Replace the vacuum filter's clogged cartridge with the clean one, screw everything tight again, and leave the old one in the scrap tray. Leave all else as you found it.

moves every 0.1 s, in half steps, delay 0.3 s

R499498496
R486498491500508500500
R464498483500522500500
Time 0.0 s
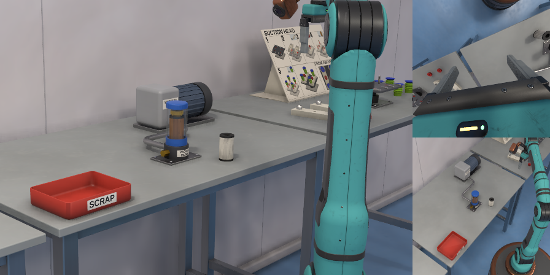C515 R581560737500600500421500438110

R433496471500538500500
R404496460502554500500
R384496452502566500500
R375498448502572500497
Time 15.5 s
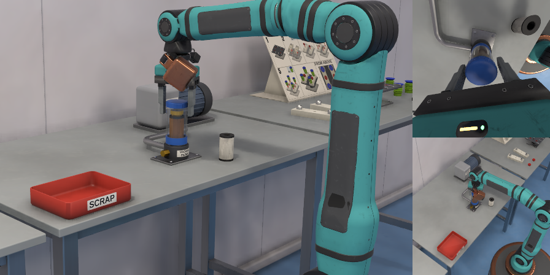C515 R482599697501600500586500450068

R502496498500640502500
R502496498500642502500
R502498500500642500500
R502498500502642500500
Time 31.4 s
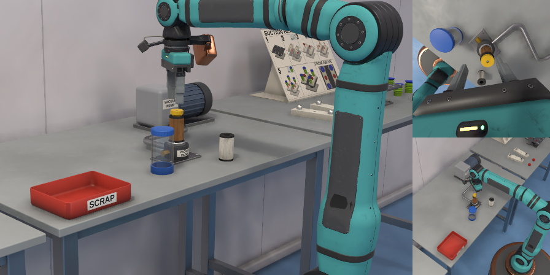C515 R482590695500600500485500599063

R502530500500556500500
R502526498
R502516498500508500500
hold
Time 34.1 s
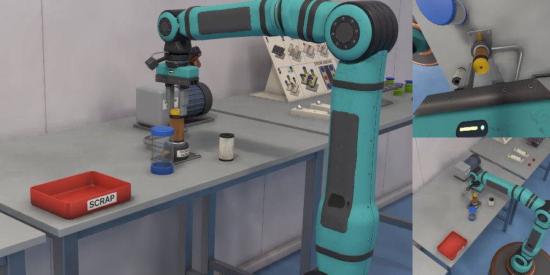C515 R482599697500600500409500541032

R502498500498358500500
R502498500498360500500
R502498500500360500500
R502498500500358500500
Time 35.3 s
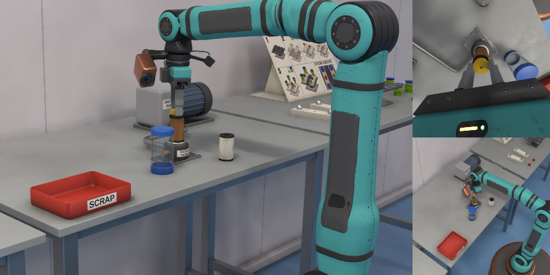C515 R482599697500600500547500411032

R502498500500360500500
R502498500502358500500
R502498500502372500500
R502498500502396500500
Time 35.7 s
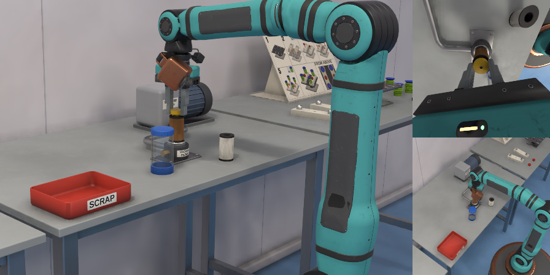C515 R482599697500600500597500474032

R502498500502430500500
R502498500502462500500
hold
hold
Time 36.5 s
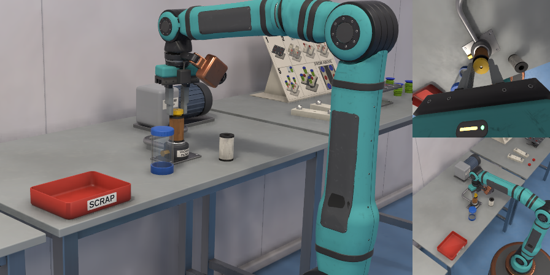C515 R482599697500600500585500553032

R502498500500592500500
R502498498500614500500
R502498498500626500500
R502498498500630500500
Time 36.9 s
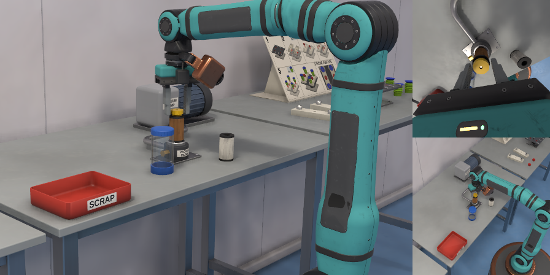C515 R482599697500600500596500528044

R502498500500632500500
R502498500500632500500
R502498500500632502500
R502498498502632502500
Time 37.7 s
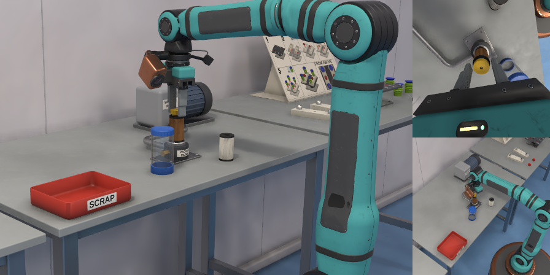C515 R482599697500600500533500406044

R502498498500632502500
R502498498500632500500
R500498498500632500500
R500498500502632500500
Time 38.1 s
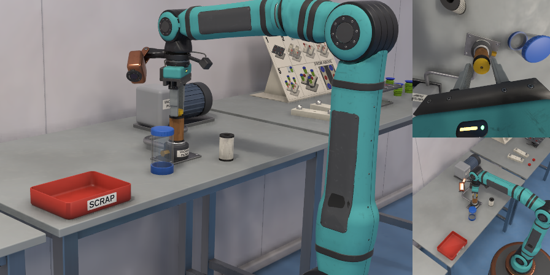C515 R483599697500600500458500409044

R502498498502632500500
R502498498502632500500
R502498498500632500500
R502498500500632500500
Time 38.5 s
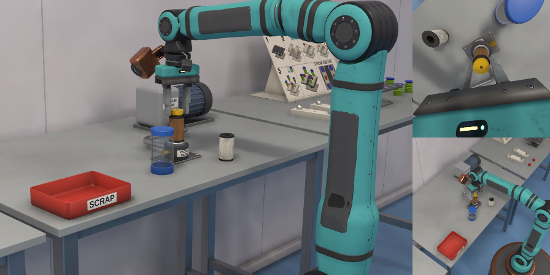C515 R482599697500600500407500464044

R502498500500632500500
R502498500500632500500
R502498498500632500500
R502498498500628500500
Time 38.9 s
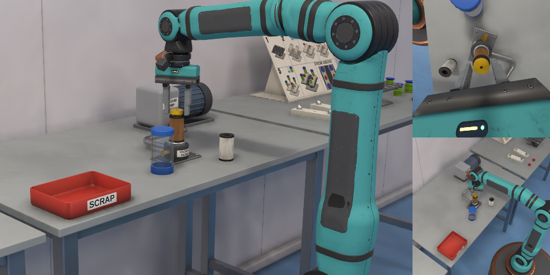C515 R483599697500600500408500540044

R500498498500610498500
R500498500500584498500
R500498500500550498500
R502498500500518500482
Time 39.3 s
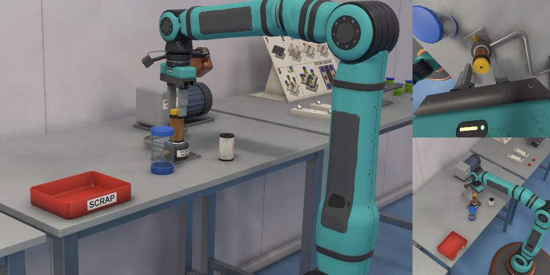C515 R483599697499600500459500591044

R502496498500478500500
R502496498500444500500
R502496500500410500500
R502496500500386500500
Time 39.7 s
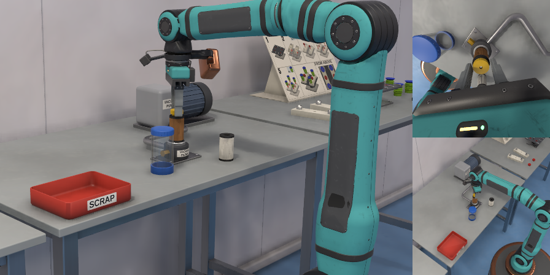C515 R482599697500600500476500597032

R502496500500374500493
R502496498500370500500
R502496498500368500500
R502496498500368500500
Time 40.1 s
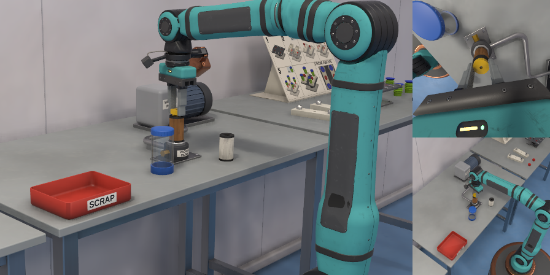C515 R482599697500600500426500567032

R502496498500368500500
R502496498500368500500
R502496500500368500500
R502496500500368500500
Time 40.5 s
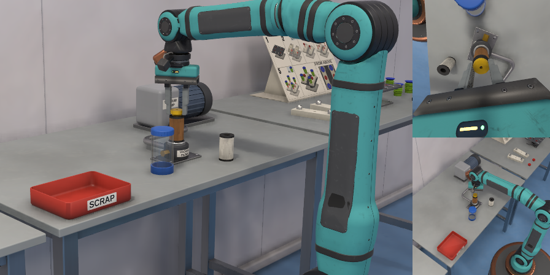C515 R482599697500600500400500497032

R502496500500368500500
R502496500500368500500
R502496498500366500500
R502496498500366500500
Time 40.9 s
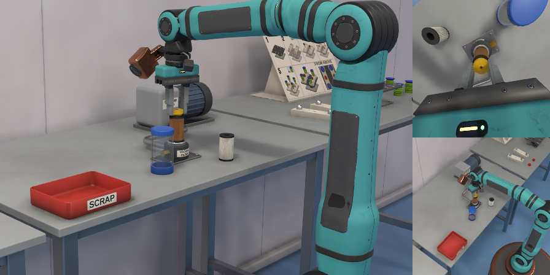C515 R482599697500600500431500428032

R502496500500368498500
R502496500500368498500
R502496500500368498500
R502496500500368500500
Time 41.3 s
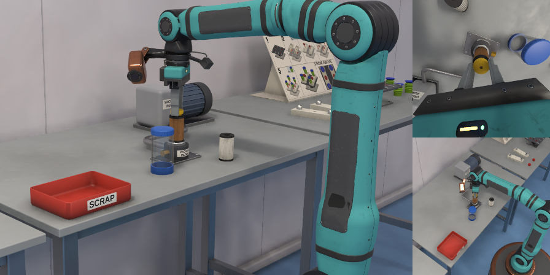C515 R482599697500600500501500400032

R502496500500368500500
R502496500500368500500
R502496500500368500500
R502496500500368500500
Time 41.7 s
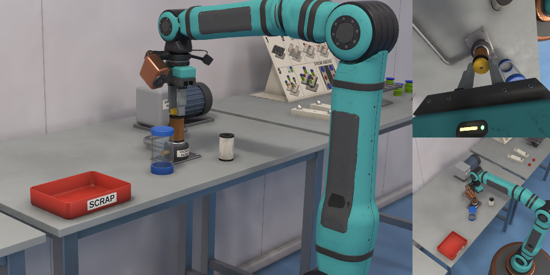C515 R482599697500600500570500429032

R502496500500368500500
R502496500502372500500
R502496500502390500500
R502496500502416500500
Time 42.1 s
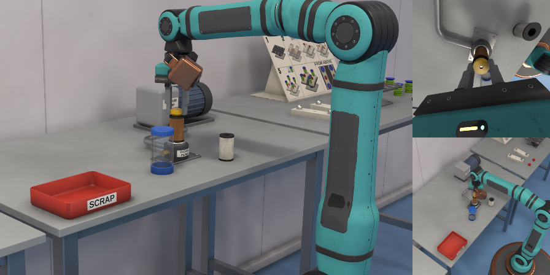C515 R482599697500600500600500498032

R502496500502450500500
hold
hold
hold
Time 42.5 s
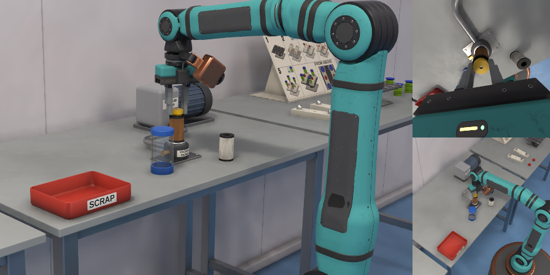C515 R482599697500600500587500550032

hold
R502496500500528500512
R502496500500558500500
R502496500500592500500
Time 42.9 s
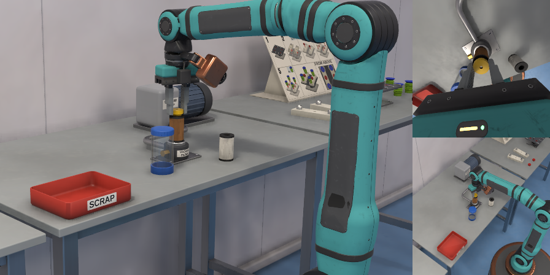C515 R482599697500600500585500553032

R502498498500614500500
R502498498500626500500
R502498498500630500500
R502498500500632500500
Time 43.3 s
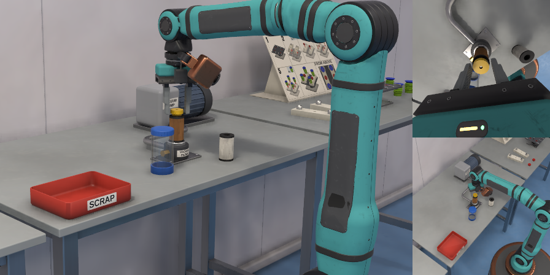C515 R482598697500600500599500511044

R502498500500632500500
R502498500500632500500
R502498498500632502500
R502498498502632502500
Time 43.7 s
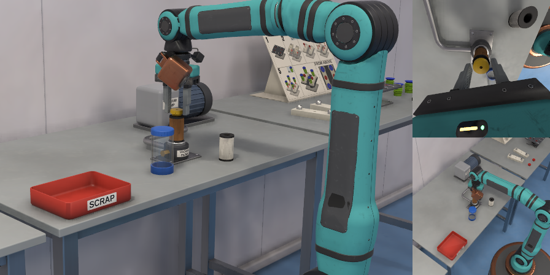C515 R482598697500600500579500439044

R502498498502632502500
R502498498500632500500
R502498500500632500500
R502498500500632500500
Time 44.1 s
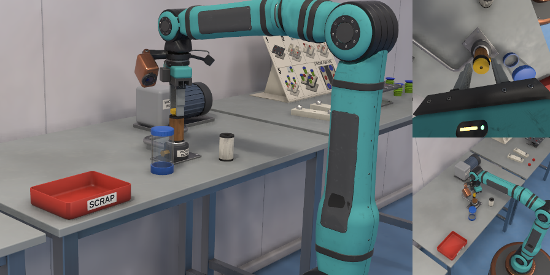C515 R483598697500600500514500401044

R502498500502632502500
R502498498502632502500
R502496498502632502500
R500498498500632500500
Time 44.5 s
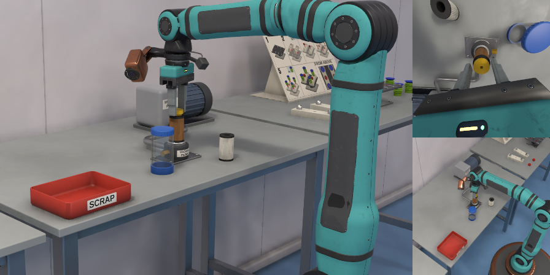C515 R483599697500600500441500419044

R500498498500632500500
R500498500500632500500
R502498500502632500500
R502498500502632500500
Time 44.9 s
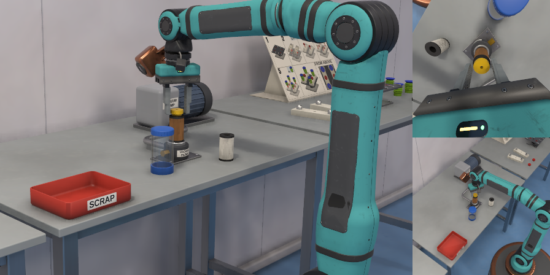C515 R482599697500600500401500483044

R502498498500632500500
R502498498500632500500
R502498498500628500500
R502498498500610500500
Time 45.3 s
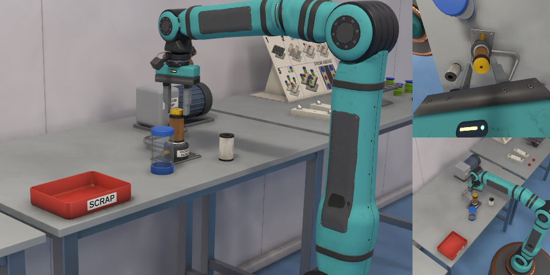C515 R482599697500600500418500557044

R502498500500584500500
R502498500500550498500
R502498500500518498481
R500498498500478500500
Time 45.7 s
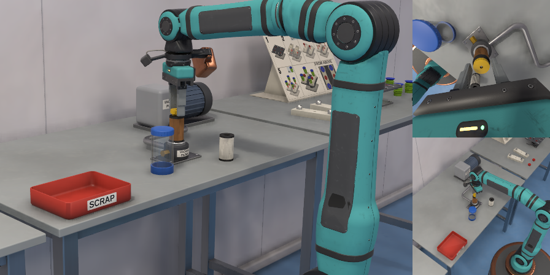C515 R483599697500600500470499596044

R500498498500444500500
R502496498500410500500
R502498500500388500500
R502496500500374500500
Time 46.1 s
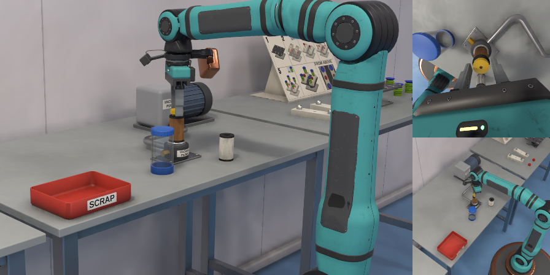C515 R482599697500600500467500594044

R502496500500370500500
R502496500500368500492
R502496500500368500500
R502496500500368500500
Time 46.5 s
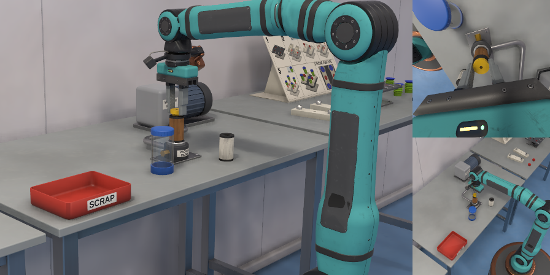C515 R482599697500600500415500552033

R502496500500368500500
R502496500500368500500
R502496500500366500500
R502496500500366500500
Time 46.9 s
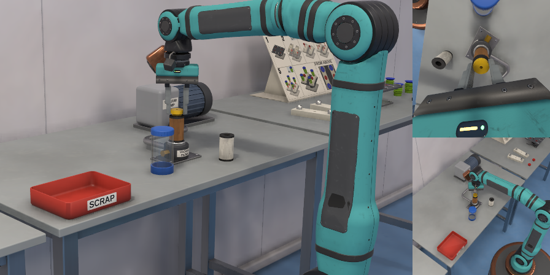C515 R482599697500600500402500478033

R502496500500368498500
R502496500500368498500
R502496500500368500500
R502496500500368500500
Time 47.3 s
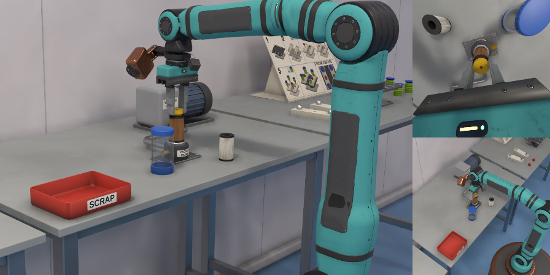C515 R482598697500600500446500416033

R502496500500368500500
R502496500500368500500
R502496500500368500500
R502496500500368500500
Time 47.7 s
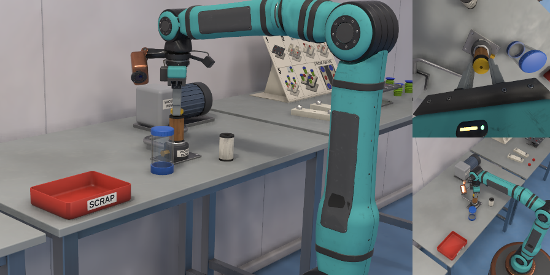C515 R482598697500600500520500402033

R502496500500368500500
R502496500500368500500
R502496500500368500500
R502496500500368500500
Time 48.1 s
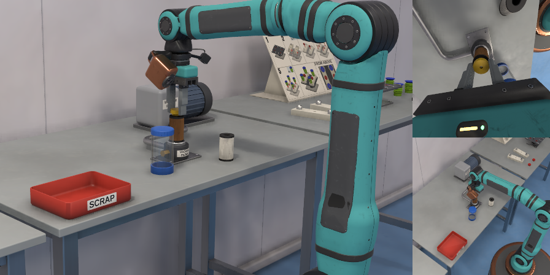C515 R482598697500600500583500444033

R502496500502370500500
R502496500502390500500
R502496500502416500500
R502496500500450500500
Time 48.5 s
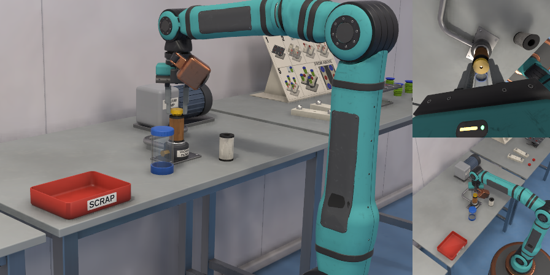C515 R482598697500600500598500517033

hold
hold
hold
hold
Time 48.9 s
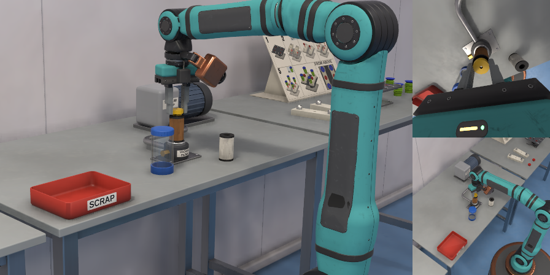C515 R482598697500600500585500553033

R502496500502528500511
R502496500502558500500
R502498498500592500500
R502498498500614500500
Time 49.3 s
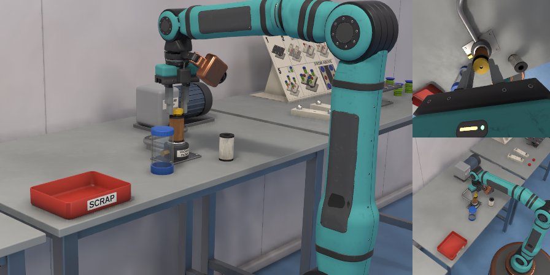C515 R482598697500600500586500550044

R502498498500626500500
R502498500500632500500
R502498500500632502500
R502498500500632502500
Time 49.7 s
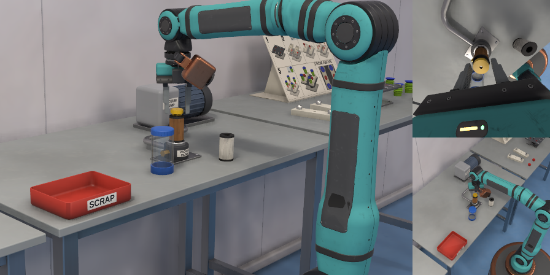C515 R482598697500600500600500493044

R502498498500632502500
R502498498500632502500
R502498498500632502500
R502498498500632500500
